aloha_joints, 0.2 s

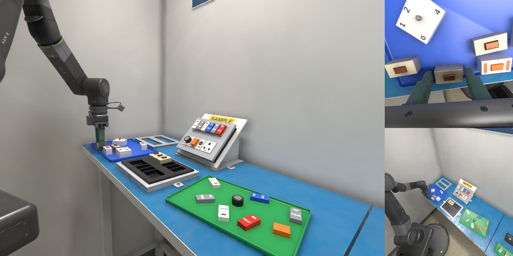R joints -18 39 96 0 45 49, 513 78 33, 0 0 -100, -51 -86 0, 52. Torso joints 453. Camera -59 -587 248, 90 40 -17, 41 -91 4
[-0.313, 0.687, 1.669, -0.003, 0.785, 0.849, 0.47, 0.453]

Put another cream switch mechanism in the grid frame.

[-0.312, 0.686, 1.670, -0.003, 0.785, 0.844, 0.11, 0.453]
